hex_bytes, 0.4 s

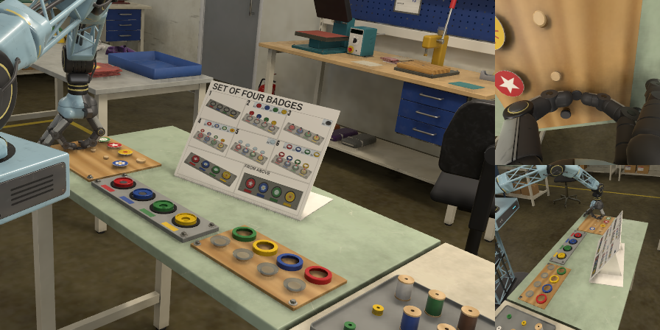R -473 610 1700, 0 100 0, -85 0 -53, 12, tips 0 -20 157, 30 119 161, 0 16 160, -30 115 165. Camera 615, 3 34 94, 100 -9 0

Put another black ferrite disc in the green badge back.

7F77FF73C800800800F0A8008008008007D0826800800800800800800
